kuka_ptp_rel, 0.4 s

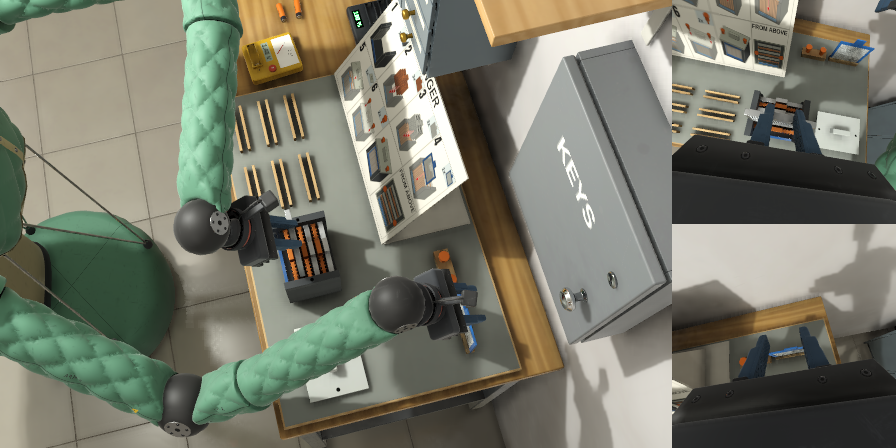R joints 51 27 -15 85 -147 85 5, 1027 -384 208, 69 9 -72, 13 -99 0, 43. L joints 100 4 -93 102 -119 98 102, 723 -228 243, 62 13 -77, 13 -99 -7, 27. Torso joints 662. Camera 796 -669 1499, 1 34 -94, 99 -11 -3

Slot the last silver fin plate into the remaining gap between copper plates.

L: PTP_REL {A1 -0.43, A2 -0.10, A3 -0.39, A4 0.01, A5 -0.45, A6 -0.21, A7 0.28}
L: GRIP(19.2)
